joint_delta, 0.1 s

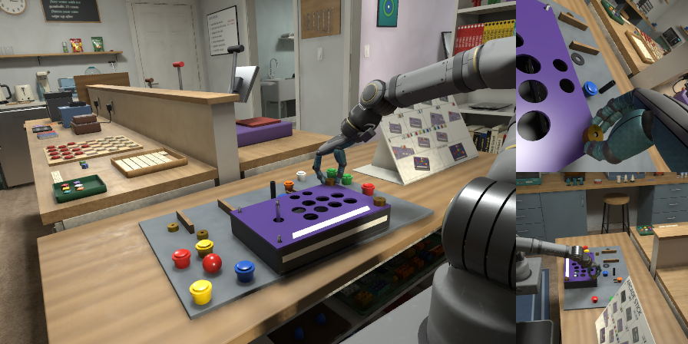R joints 87 49 77 100 -24 43 -44, 501 -144 81, -1 -1 -100, 85 52 -1, 19, tips 11 23 105, 20 55 105, 6 55 105. Torso joints 448. Base. Camera -64 377 358, 83 -47 -31, -51 -86 -6

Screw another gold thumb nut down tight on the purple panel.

R483293412621538301798484t504512497i500498500m499496498 B500500500
